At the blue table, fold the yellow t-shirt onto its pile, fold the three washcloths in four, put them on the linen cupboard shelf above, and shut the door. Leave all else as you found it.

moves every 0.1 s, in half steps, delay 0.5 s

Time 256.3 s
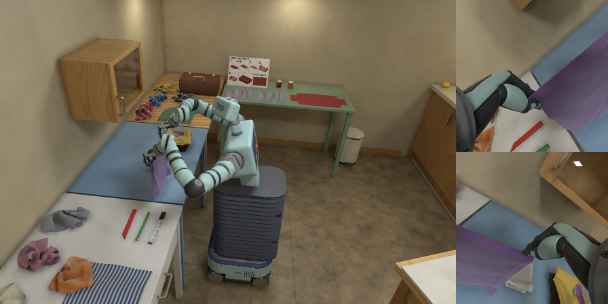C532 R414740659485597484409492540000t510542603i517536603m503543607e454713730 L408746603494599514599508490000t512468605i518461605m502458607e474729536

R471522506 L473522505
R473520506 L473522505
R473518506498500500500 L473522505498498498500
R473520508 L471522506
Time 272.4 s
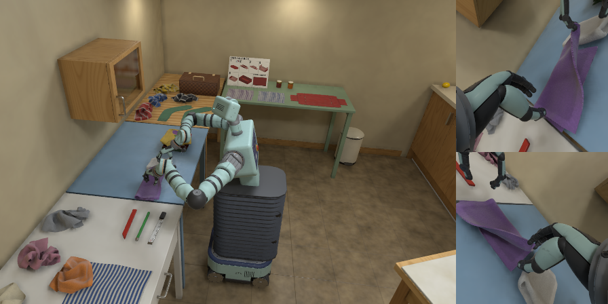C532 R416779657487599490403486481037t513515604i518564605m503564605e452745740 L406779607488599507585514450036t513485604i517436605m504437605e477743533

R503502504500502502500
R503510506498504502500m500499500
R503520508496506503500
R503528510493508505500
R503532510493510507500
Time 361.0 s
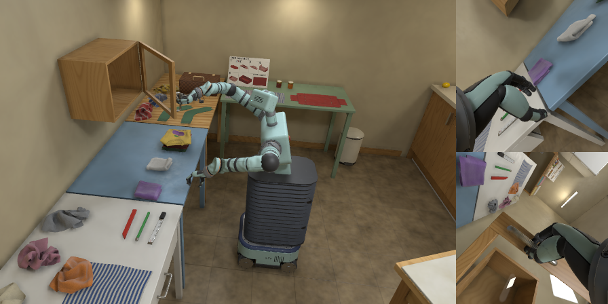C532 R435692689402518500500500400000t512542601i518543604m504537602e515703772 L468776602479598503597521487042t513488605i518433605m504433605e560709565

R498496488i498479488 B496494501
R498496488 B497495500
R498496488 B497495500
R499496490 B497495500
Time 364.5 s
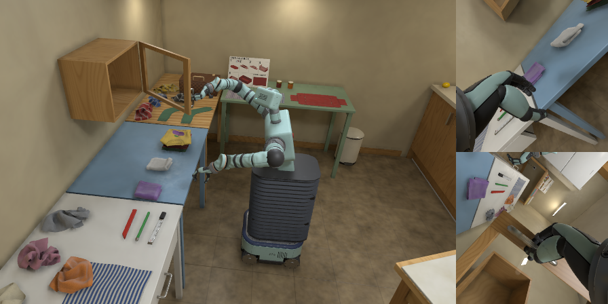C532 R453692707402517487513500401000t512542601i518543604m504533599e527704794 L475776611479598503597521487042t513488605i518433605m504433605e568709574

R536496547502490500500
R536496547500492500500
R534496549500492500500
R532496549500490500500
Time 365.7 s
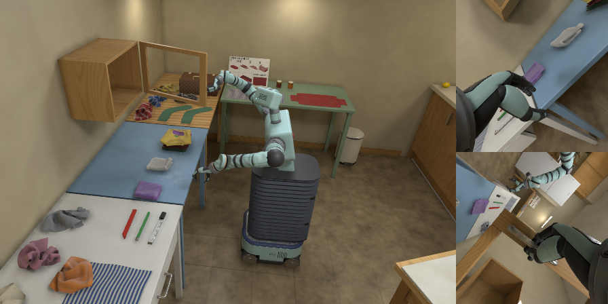C532 R471692738407518467533500406000t512543601i518543604m504533599e546716820 L475776611479598503597521487042t513488605i518433605m504433605e568709574

R519496555500492500500
R517494555500492500500
R513494552500492502500
R512494548502492502500
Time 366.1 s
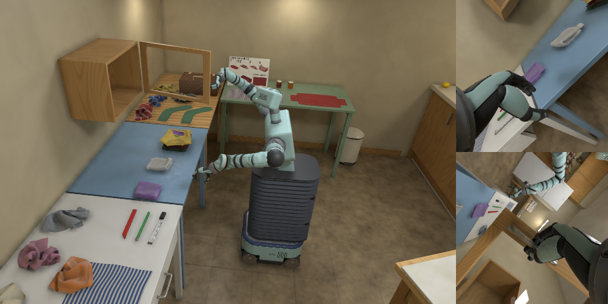C532 R474692749410518461540500408000t512543601i518543604m504533599e551721824 L475776611479598503597521487042t513488605i518433605m504433605e568709574

R511494542502494500500
R509494536500496500500
R508494527500496500500
R509494521500496500500
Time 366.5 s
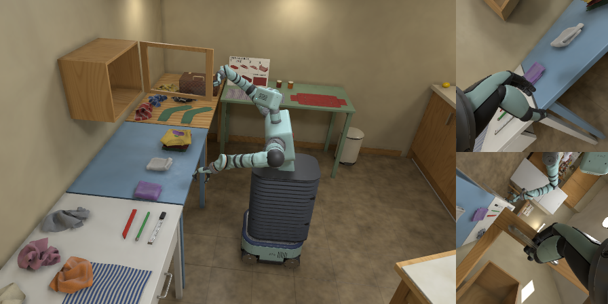C532 R476692761412518455545500411000t512543601i518542604m504533599e555724827 L475776611479598503597521487042t513488605i518433605m504433605e568709574

R508494513
R507494507
hold
hold
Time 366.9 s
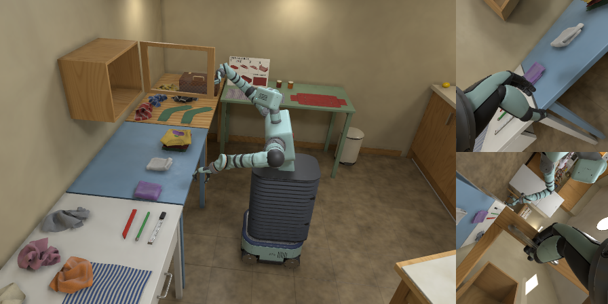C532 R477692769414518452549500413000t512543601i518542604m504533599e554728827 L475776611479598503597521487042t513488605i518433605m504433605e568709574

hold
R508494503t503516491i499488494m500499500e490510497
R510494503t501503499i500498499m500499500e485516494
R509494505t500499500i501500500m500501500e487514494
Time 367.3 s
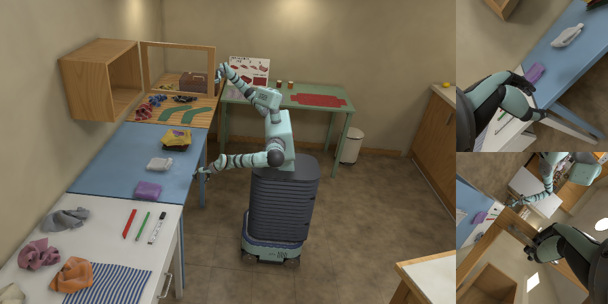C532 R477692772415518450551500414000t512543601i518542604m504533599e553730827 L475776611479598503597521487042t513488605i518433605m504433605e568709574

R509494505t501499500i502499499m500502501e492508497
R509496505t500498500i500499499m500503500e492508497
R509494505t499497500i500500499m500504501e492508497
R507494505t499489502i500506500m500513503e494506497
R508496503t499477503i500512500m501526505e489512494
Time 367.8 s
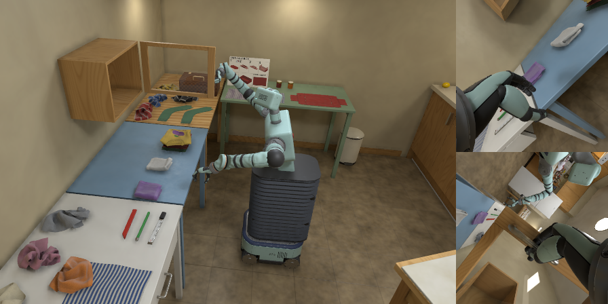C532 R477692772415518450551500414000t511542601i516546605m504532599e551732826 L475776611479598503597521487042t513488605i518433605m504433605e568709574

R508496503t499475504i500513501m500524506e494508497
Rt500485502m500517504
Rm499507502
hold
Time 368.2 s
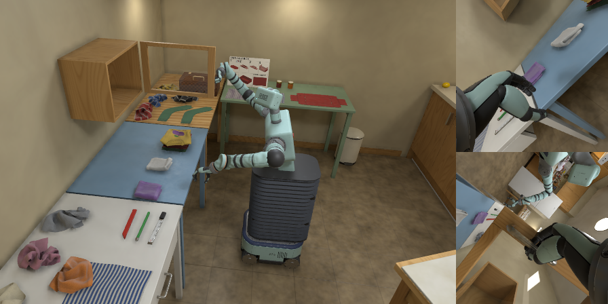C532 R478691773415518450550500414000t513541601i518547605m504534599e550734826 L475776611479598503597521487042t513488605i518433605m504433605e567709574

Rt500499500
hold
hold
hold
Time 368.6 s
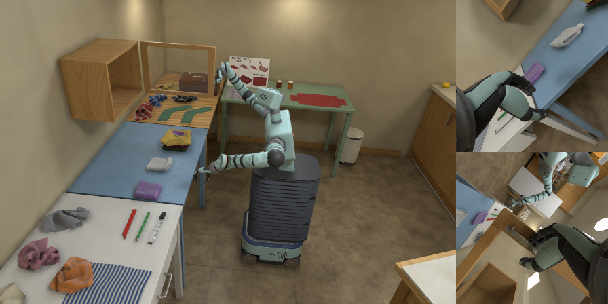C532 R479691774415518450550500414028t512519604i518560605m504558604e549735826 L475775611479598503597521487042t513488605i518433605m504433605e567710574

hold
hold
R502496498
R503496496
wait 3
R508496503
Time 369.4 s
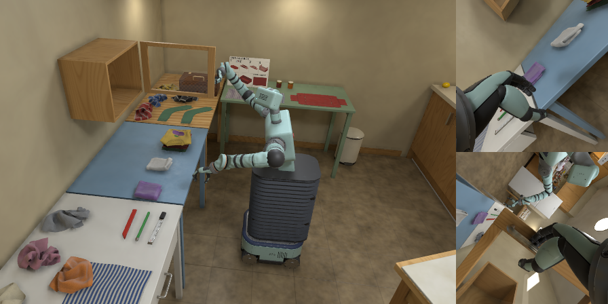C532 R478691774415518450550500414032t513517604i518561606m504562605e549735826 L475775611479598503597521487042t513488605i518433605m504433605e567710574

R513494508e494508497
R520492513e494512497
R530490518e498514500
R539488525e502516502
R544488530e502518502
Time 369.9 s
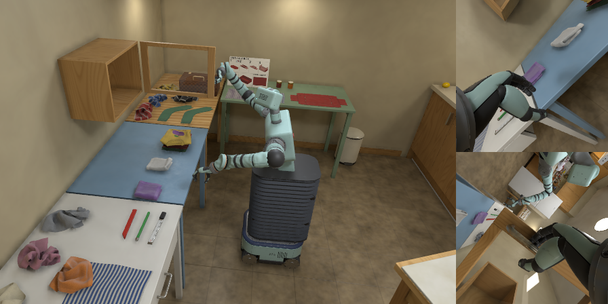C532 R478691773415518450550500414032t513517604i518561606m504562605e549735825 L475775611479598503597521487042t513488605i518433605m504433605e567710574

R547490526e504516503
R546492520500500498500e506514503
R539498507502504488500e506504503
R531506496503508478500e511498506
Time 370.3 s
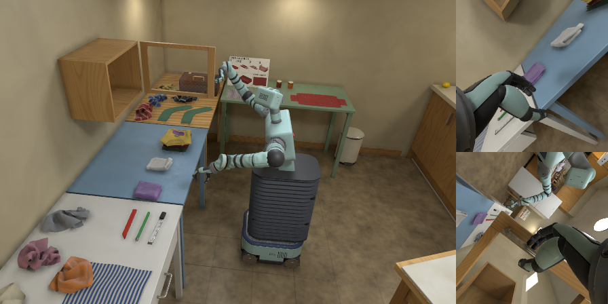C532 R482690776415518450550500414032t513517604i518561606m504562605e549737826 L475775611479598503597521487042t513488605i518433605m504433605e567710574

R525516491503510474500e523492511
R524526489506512473500e530496514
R524534489505512474500
R522542489503512474500
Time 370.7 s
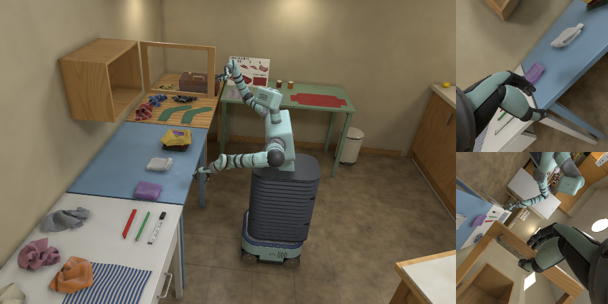C532 R492688782415518451550500413032t513517604i518561606m504562605e551740827 L475775611479598503597521487042t513488605i518433605m504433605e567709574

R520546487503510474500
R516552486503510474500
R512556485504512472500
R512558485504512472500
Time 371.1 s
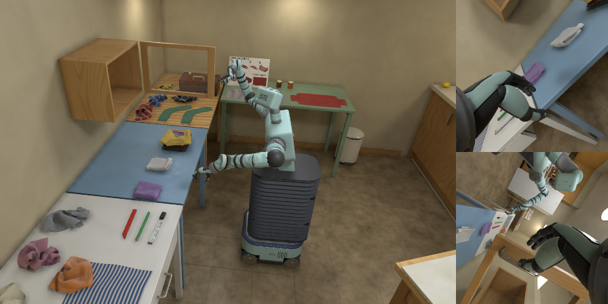C532 R498693781416535458542494410032t513517604i518561606m504562605e556739829 L475776611479598503597521487042t513488605i518433605m504433605e567710574

R510558485505510474500
R508556487505510474500
R504556486504512472500
R502554486503512474500
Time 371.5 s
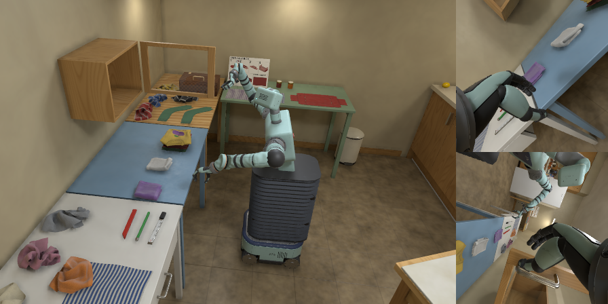C532 R502704778421552467532489406032t513517604i518561606m504562605e563741832 L475775611479598503597521487042t513488605i518433605m504433605e567710574

R500550488505512474500
R500550488505512474500
R498550486505512474500
R498550486503512474500
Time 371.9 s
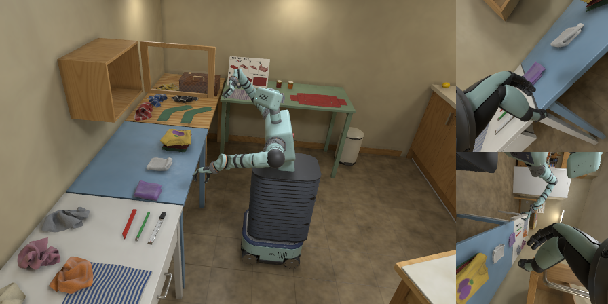C532 R503718775431568475521487403032t513517604i518561606m504562605e568743833 L475775611479598503597521487042t513488605i518433605m504433605e567710574

R498552486503512474500
R496554485505512474500
R496554485505512474500
R496554483505512474500
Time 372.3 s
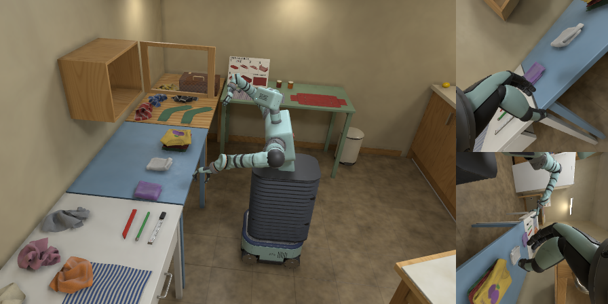C532 R503731773444582484509487401032t513517604i518561606m504562605e571741834 L475775611479598503597521487042t513488605i518433605m504433605e567710574

R496556481505510474500
R494558483505510476500
R494556483505512476500
R496552483503512478500
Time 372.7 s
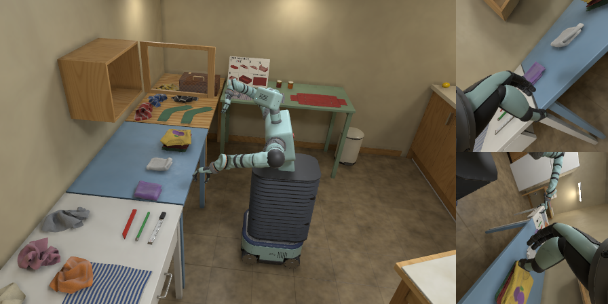C532 R502744769461592492497490401032t513517604i518561606m504562605e570738834 L475775611479598503597521487042t513488605i518433605m504433605e567710574

R496546485502510482500
R495538489504508484500
R497530492504506486500
R499524492501504490500
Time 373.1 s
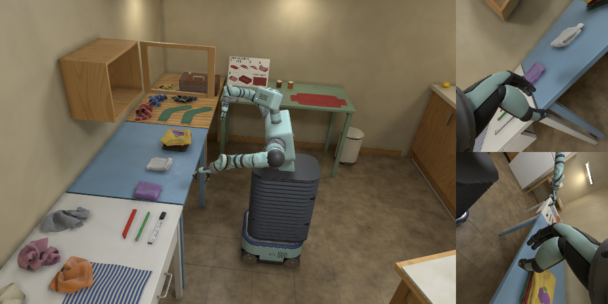C532 R501758766479598498487496401032t513517604i518561606m504562605e565739832 L475776611479598503597521487042t513488605i518433605m504433605e567710574

R499514494501504494500
R500506498501502496500
R502502500
hold
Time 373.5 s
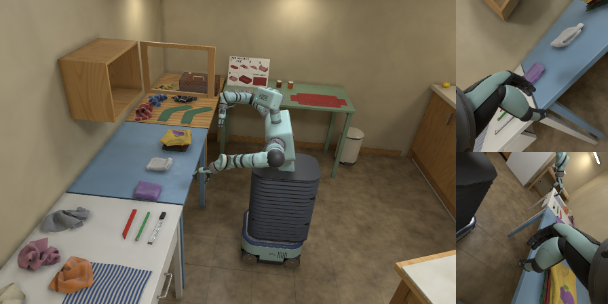C532 R500769763494600502479501402032t513517604i518561606m504562605e559743830 L475775611479598503597521487042t513488605i518433605m504433605e567710574

hold
R502496500
hold
B501506500
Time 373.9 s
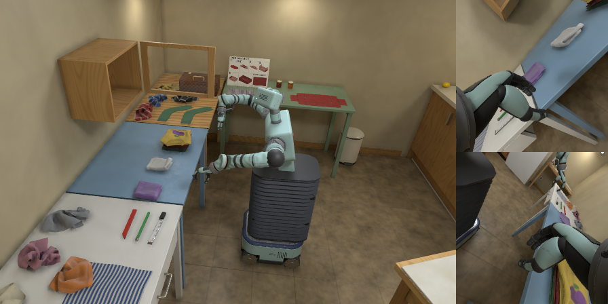C532 R500773761501600503477503403032t513517604i518561606m504562605e556745829 L475775611479598503597521487042t513488605i518433605m504433605e567710574

B502518500
B503530499
B504541499
B506550500
B507557500
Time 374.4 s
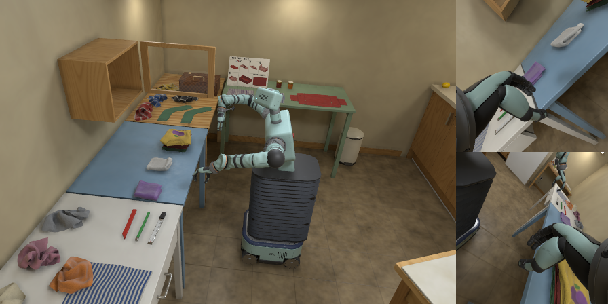C532 R500773761501600503477503403032t513517604i518561606m504562605e556745829 L475775611479598502597521487042t513488605i518433605m504433605e567710574

B507561499
B507563499
B507562499
B506558499
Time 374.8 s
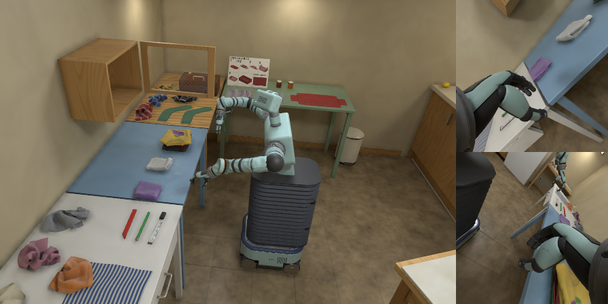C532 R497773747501600503477503403032t513517604i518561606m504562605e554745817 L472775597479598502597521487042t513488605i518433605m504433605e565710562

B506552500
B505544500
B504534500
B503523500
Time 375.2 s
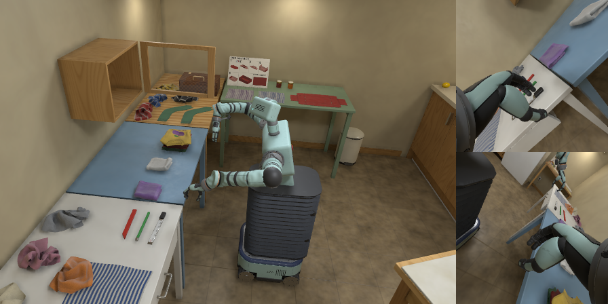C532 R492773720501600503477503403032t513517604i518561606m504562605e549745792 L466776570479598503597521486042t513488605i518433605m504433605e559710536

B501511500
B504504499
B512504500
B523508500
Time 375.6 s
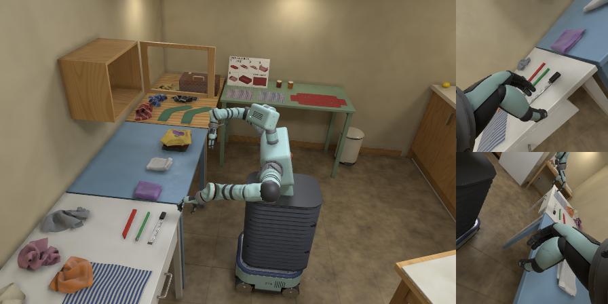C532 R487773698501600504476504403032t513517604i518561606m504562605e545745769 L461776548479598503597521486042t513488605i518433605m504433605e554710513

B533513500
B541518499
B548521499
B554522500
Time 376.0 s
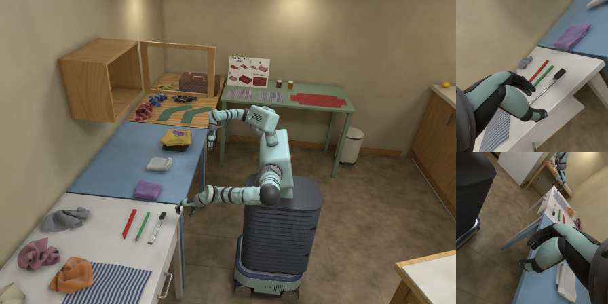C532 R486773695500600503476503403032t513517604i518561606m504562605e543745762 L460775545479598503597521486042t513488605i518433605m504433605e552710507

B558524500
B560525500
B560525500
B559524500
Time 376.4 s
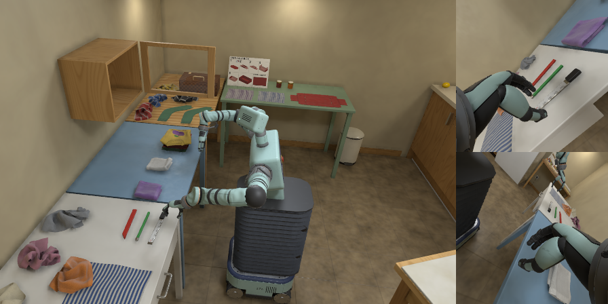C532 R469773690501600503476503403032t513517604i518561606m504562605e528745758 L443776540479598503597521486042t513488605i518433605m504433605e538710503

B555523499
B550521499
B543518500
B535515500
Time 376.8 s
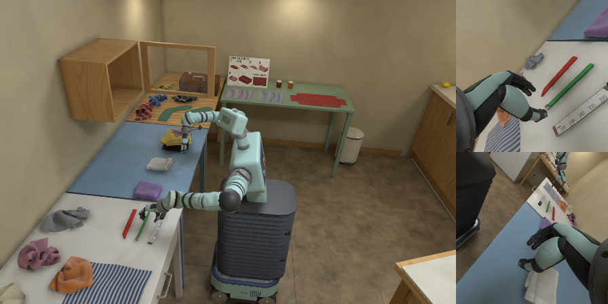C532 R442773682501600503476503403032t513517604i518561606m504562605e503745750 L416775532479598503597521486042t513488605i518433605m504433605e512710495

B526511500
B516506500
hold
hold
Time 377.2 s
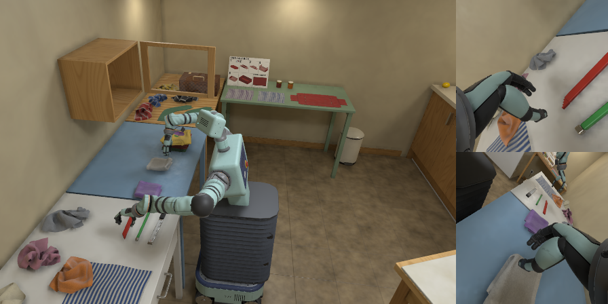C532 R418773674501600503476503403032t513517604i518561606m504562605e478745743 L391776524479598503597521486042t513488605i518433605m504433605e487709487

hold
hold
hold
hold
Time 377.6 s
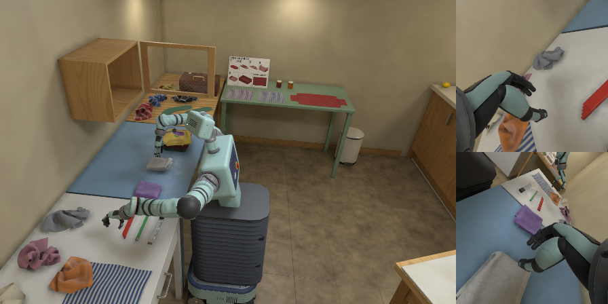C532 R407773671501600503476503403032t513517604i518561606m504562605e466745739 L381776521480598503597521486042t513488605i518433605m504433605e475709484

hold
hold
hold
hold
